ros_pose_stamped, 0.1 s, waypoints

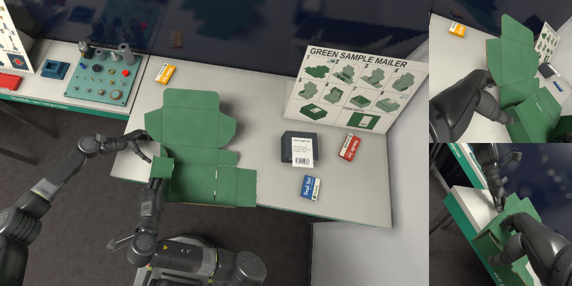R 394 79 878, 35 -11 -93, 87 40 28, 79, tips 15 0 125, 21 94 125, 4 94 125, -13 95 121, -27 95 107. L 566 141 858, -24 -87 -43, -97 18 16, 88, tips 15 5 125, 21 -98 126, 3 -98 126, -13 -98 122, -27 -97 106. Base. Camera 328 -133 1715, 33 6 -94, 18 -98 0
right_pose: {position: {x: 0.3939, y: 0.0788, z: 0.8776}, orientation: {x: 0.546, y: 0.817, z: 0.051, w: 0.177}}
right_gripper: {position: 0.0793}
right_thumb: {thumb_x: 0.0149, thumb_y: -0.0002, thumb_z: 0.1246}
right_index: {index_x: 0.0207, index_y: 0.0939, index_z: 0.1254}
right_middle: {middle_x: 0.0044, middle_y: 0.0943, middle_z: 0.1253}
right_ring: {ring_x: -0.0125, ring_y: 0.0949, ring_z: 0.1215}
right_little: {little_x: -0.0272, little_y: 0.0954, little_z: 0.1068}
left_pose: {position: {x: 0.5663, y: 0.1406, z: 0.8576}, orientation: {x: 0.572, y: -0.623, z: 0.286, w: 0.451}}
left_gripper: {position: 0.0878}
left_thumb: {thumb_x: 0.0149, thumb_y: 0.0048, thumb_z: 0.1245}
left_index: {index_x: 0.0214, index_y: -0.0982, index_z: 0.1258}
left_middle: {middle_x: 0.0035, middle_y: -0.0976, middle_z: 0.1255}
left_ring: {ring_x: -0.0127, ring_y: -0.0981, ring_z: 0.1218}
left_little: {little_x: -0.0274, little_y: -0.0972, little_z: 0.1060}
base: {forward: 0.0000, left: 0.0000, turn_left: 0.000}

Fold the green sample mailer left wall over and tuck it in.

right_pose: {position: {x: 0.3937, y: 0.0768, z: 0.8756}, orientation: {x: 0.548, y: 0.816, z: 0.047, w: 0.177}}
right_gripper: {position: 0.0781}
right_thumb: {thumb_x: 0.0149, thumb_y: -0.0003, thumb_z: 0.1247}
right_index: {index_x: 0.0211, index_y: 0.0912, index_z: 0.1257}
right_middle: {middle_x: 0.0044, middle_y: 0.0945, middle_z: 0.1253}
right_ring: {ring_x: -0.0126, ring_y: 0.0947, ring_z: 0.1215}
right_little: {little_x: -0.0273, little_y: 0.0964, little_z: 0.1062}
left_pose: {position: {x: 0.5431, y: 0.1352, z: 0.8574}, orientation: {x: 0.567, y: -0.628, z: 0.281, w: 0.454}}
left_gripper: {position: 0.0881}
left_thumb: {thumb_x: 0.0149, thumb_y: 0.0051, thumb_z: 0.1246}
left_index: {index_x: 0.0204, index_y: -0.0992, index_z: 0.1248}
left_middle: {middle_x: 0.0035, middle_y: -0.0975, middle_z: 0.1255}
left_ring: {ring_x: -0.0127, ring_y: -0.0980, ring_z: 0.1217}
left_little: {little_x: -0.0277, little_y: -0.0984, little_z: 0.1054}
base: {forward: 0.0000, left: 0.0003, turn_left: 0.000}
